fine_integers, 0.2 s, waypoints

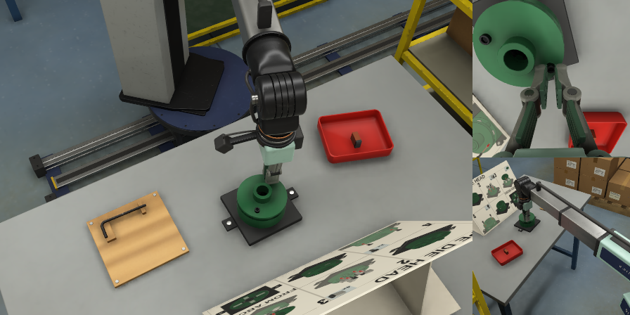R 397 -773 77, 0 0 -100, -44 90 0, 8. Base. Camera 461 -1328 944, -13 55 -83, 97 24 1
39698,-77343,7673,7103,-30563,-50,787,0,0,0

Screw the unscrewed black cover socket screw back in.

39747,-77537,7673,2644,-31271,-58,0,13,6,0
